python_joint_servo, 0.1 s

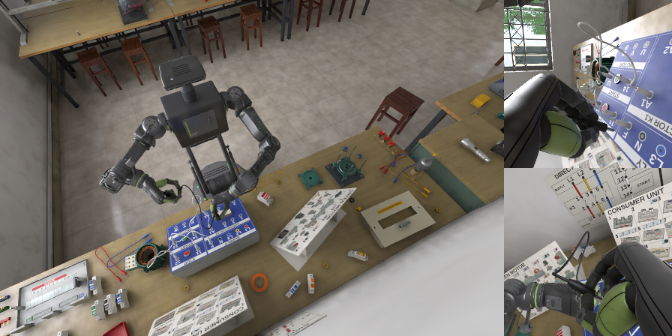R joints 63 56 -21 114 88 -75 86, 475 -182 1232, 9 89 -44, 97 -17 -17, 0, tips 17 36 106, 19 56 107, 6 45 63, -10 43 56, -22 42 51. L joints 70 12 -53 77 91 -66 -90, 559 -95 1043, 54 -44 -71, 59 80 -5, 0, tips 14 -40 123, 21 -60 127, 5 -51 124, -13 -48 122, -28 -50 109. Torso joints 412. Base. Camera 942 -69 2018, -48 18 -86, 43 90 -4
right.servo_j([1.099, 0.983, -0.358, 1.988, 1.532, -1.311, 1.507])
right.gripper.move(0.000)
right.move_thumb(0.017, 0.036, 0.106)
right.move_index(0.019, 0.056, 0.107)
right.move_middle(0.006, 0.045, 0.063)
right.move_ring(-0.010, 0.043, 0.056)
right.move_little(-0.022, 0.042, 0.051)
left.servo_j([1.225, 0.214, -0.924, 1.337, 1.596, -1.145, -1.563])
left.gripper.move(0.000)
left.move_thumb(0.014, -0.040, 0.123)
left.move_index(0.021, -0.060, 0.127)
left.move_middle(0.005, -0.051, 0.124)
left.move_ring(-0.013, -0.048, 0.122)
left.move_little(-0.028, -0.050, 0.109)
torso.move(0.412)
base.move(0.000, 0.000, 0.000)

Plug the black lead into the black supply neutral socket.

right.servo_j([0.831, 1.083, -0.234, 1.979, 1.679, -1.200, 1.261])
right.move_thumb(0.020, 0.046, 0.101)
right.move_index(0.021, 0.047, 0.102)
right.move_middle(0.006, 0.044, 0.064)
right.move_little(-0.021, 0.042, 0.051)
left.servo_j([1.201, 0.171, -0.929, 1.290, 1.569, -1.092, -1.622])
left.move_thumb(0.016, -0.052, 0.119)
left.move_index(0.020, -0.045, 0.122)
left.move_middle(0.005, -0.050, 0.123)
